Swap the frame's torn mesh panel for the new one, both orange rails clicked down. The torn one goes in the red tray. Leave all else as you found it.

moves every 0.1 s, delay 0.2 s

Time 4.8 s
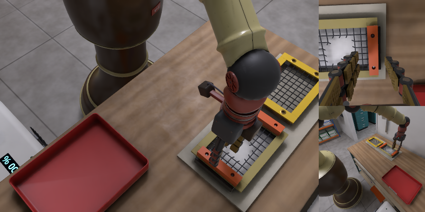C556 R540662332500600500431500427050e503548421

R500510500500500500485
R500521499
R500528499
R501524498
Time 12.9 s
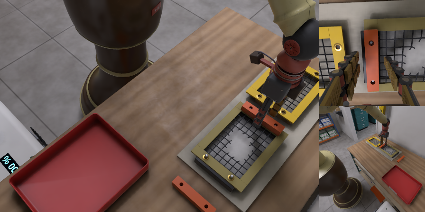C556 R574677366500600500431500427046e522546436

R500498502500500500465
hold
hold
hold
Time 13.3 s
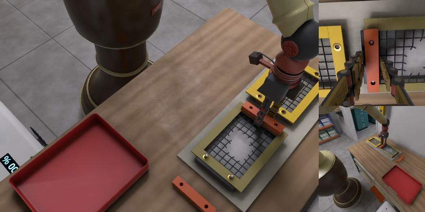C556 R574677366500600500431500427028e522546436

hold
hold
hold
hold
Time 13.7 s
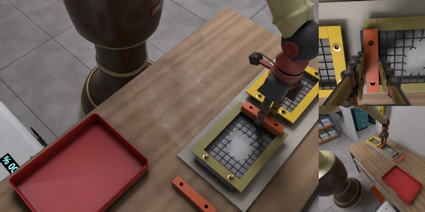C556 R573677366500600500431500427023e522546436

R500493502
R500488502
R500483501
R498482503
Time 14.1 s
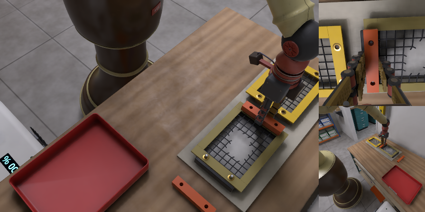C556 R574676366500600500431500427023e522546436

R490481509
R481483518
R470490527
R463498533
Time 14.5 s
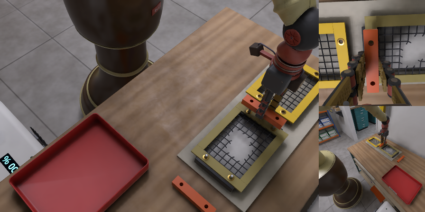C556 R571670368500600500431500427023e520541438

R460504536
R460506537
R459506537
R459508537
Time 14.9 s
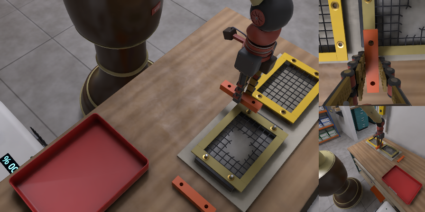C556 R557670381501600499431500427023e513529444

R465511532
R472517526
R483524516
R491528509
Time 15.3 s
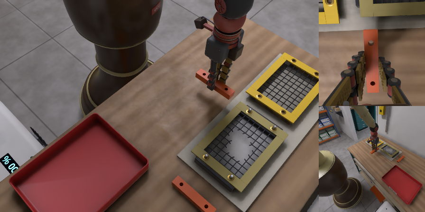C556 R543673393500600499431500427023e506522449

R497524503
R499517502500500500512
R499507501
hold
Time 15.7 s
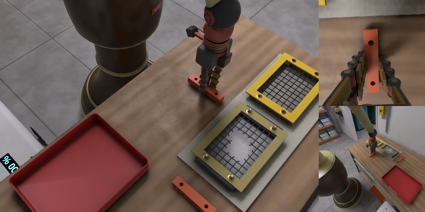C556 R538685397499600500431500427023e507527447

hold
hold
hold
hold
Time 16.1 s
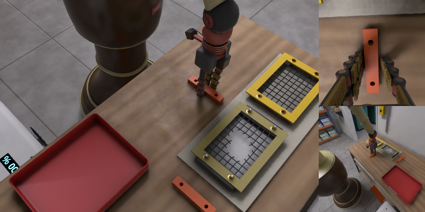C556 R538686397500600500431500427035e507529446

R500498502
hold
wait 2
R500485501499500500505
R500472500
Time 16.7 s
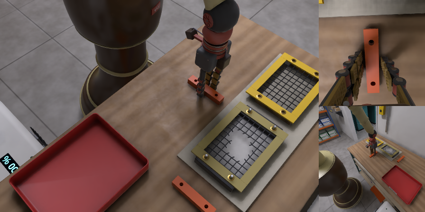C556 R538686398500600500431500427035e507529446

R499457497499500499500
R497453496500502499482
R497461494498506498500
R498476493495510496500
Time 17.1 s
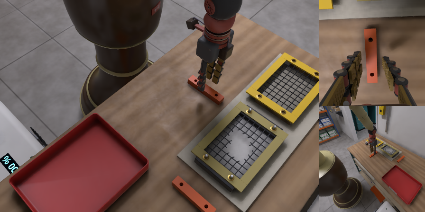C556 R538675397501600499431499427040e505522450

R499491493493513494500
R499496493492515493500
R498499494491516493500
R498499494491516492500
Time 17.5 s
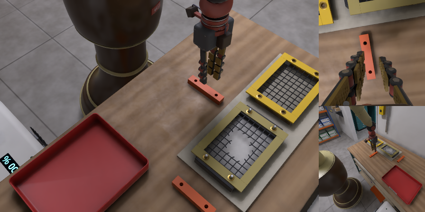C556 R537667393506599491421499438023e499515455

R499499495492516491500
R499498494492516491500
R498499494492515491500
R498498494492515490500
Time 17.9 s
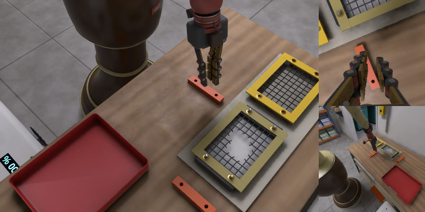C556 R537667391514596477409503458017e497514458

R498499494493515489500
R498498494493515488500
R498498493493514488500
R497499493493514488500
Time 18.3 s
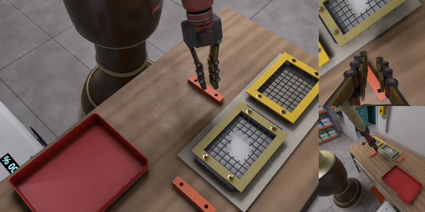C556 R536667388520592465404512475017e495514459

R497499493494514487500
R497499494494514487500
R498498494494513487500
R498499494494512486500
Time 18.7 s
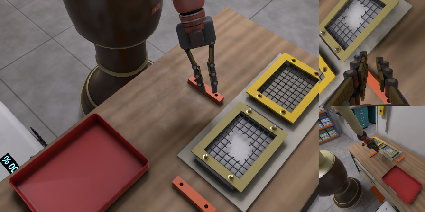C556 R535667384528583451405529496017e494516460

R499499494494511485500e501511491
R498499494494511484500e502512489
R498499493495510483500
R498498492496508482500
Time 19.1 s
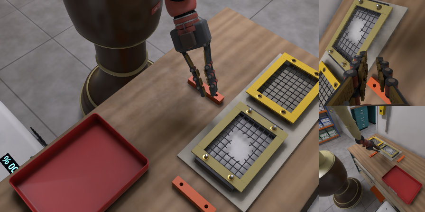C556 R535667382534572440413548508017e493519458

R498498492497506482500
R498499493497505481500
R498499493498503481500
R498499493499502481500
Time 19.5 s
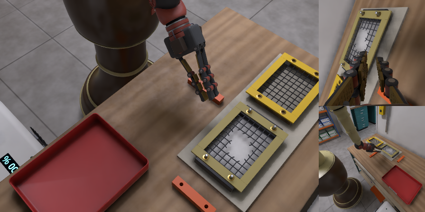C556 R534667378542561433426566514017e492525453

R498498493500501480500
R498499494501500480500
R498498493501499480500
R498499493502498481500
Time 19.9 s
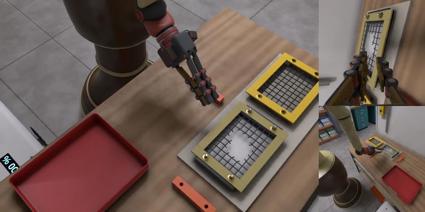C556 R534667375554547430447583516017e488532446

R499503493502498482500
R501507493500498483500
R503517494497498486500
R505522494494499489500
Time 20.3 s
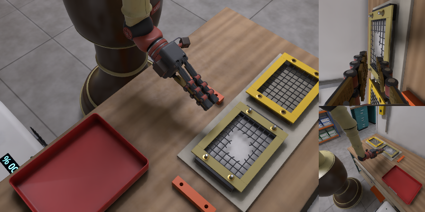C556 R534668372566533433471594518017e483542438

R504516497495500493500
hold
hold
hold
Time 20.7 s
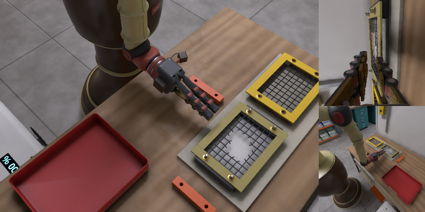C556 R535676369572518433487598513017e483559430

R501507500499500500500
R503514497
R505517496499500499500
R506511494
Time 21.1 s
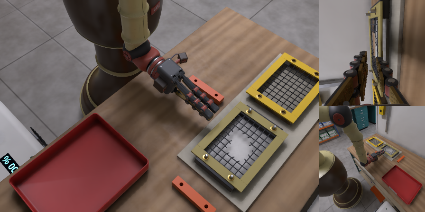C556 R536677369572518432487598512017e483560430

R507506495
R508500494499500500500
R509498493
R509498493
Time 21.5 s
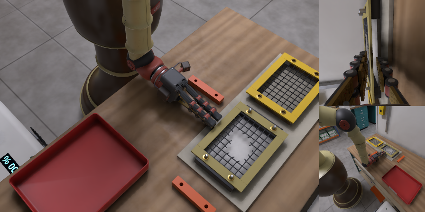C556 R538682366572516432488599511017e485567427

hold
hold
R499498501
R499498501500500500483
